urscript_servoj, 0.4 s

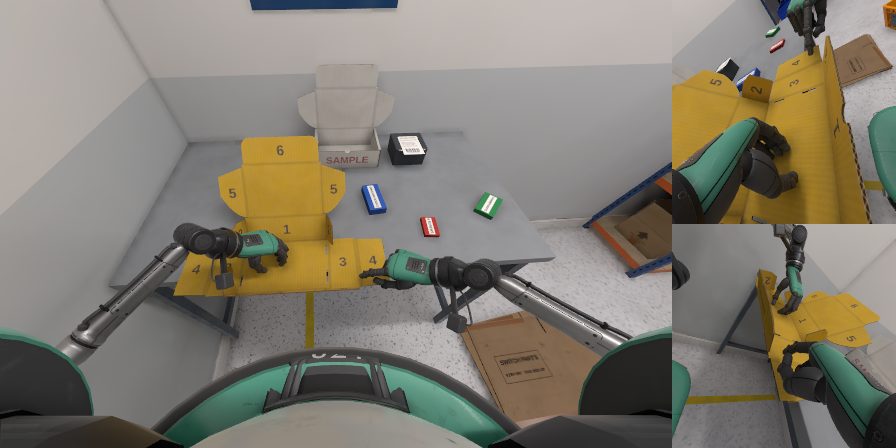R joints -10 58 -27 121 77 -34 -46, 310 -128 871, 11 23 -97, 41 88 25, 0, tips 33 78 95, 28 110 122, 5 40 64, -10 38 59, -22 38 55. L joints -4 43 -18 115 58 -61 -33, 362 171 868, -1 0 -100, -53 85 1, 31, tips 15 -24 124, 21 -69 125, 4 -70 125, -12 -71 121, -28 -73 109. Torso joints 368. Base. Head 0 52. Camera 84 -1 1418, 60 0 -80, 0 -100 0
servoj([-0.1777, 1.0151, -0.4690, 2.1108, 1.3379, -0.5941, -0.7974]) # right
rq_move(255) # right
set_thumb([0.033, 0.078, 0.095]) # right
set_index([0.028, 0.110, 0.122]) # right
set_middle([0.005, 0.040, 0.064]) # right
set_ring([-0.010, 0.038, 0.059]) # right
set_little([-0.022, 0.038, 0.055]) # right
servoj([-0.0612, 0.7561, -0.3137, 2.0086, 1.0097, -1.0595, -0.5746]) # left
rq_move(173) # left
set_thumb([0.015, -0.024, 0.124]) # left
set_index([0.021, -0.069, 0.125]) # left
set_middle([0.004, -0.070, 0.125]) # left
set_ring([-0.012, -0.071, 0.121]) # left
set_little([-0.028, -0.073, 0.109]) # left
set_torso([0.368])
set_base([0.000, 0.000, 0.0000])
set_head([-0.0006, 0.8990])

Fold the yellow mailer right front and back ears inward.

servoj([-0.4069, 1.0044, -0.4175, 2.2432, 1.0284, -0.5521, -0.5864]) # right
set_index([0.029, 0.110, 0.121]) # right
set_middle([0.005, 0.041, 0.064]) # right
set_ring([-0.010, 0.037, 0.059]) # right
set_little([-0.022, 0.037, 0.055]) # right
servoj([-0.0544, 0.7489, -0.3318, 1.9847, 0.9925, -1.0657, -0.5767]) # left
rq_move(163) # left
set_thumb([0.015, -0.024, 0.125]) # left
set_index([0.020, -0.078, 0.127]) # left
set_middle([0.004, -0.068, 0.126]) # left
set_ring([-0.012, -0.070, 0.122]) # left
set_base([0.000, 0.000, -0.0002])
set_head([-0.0024, 0.8988])
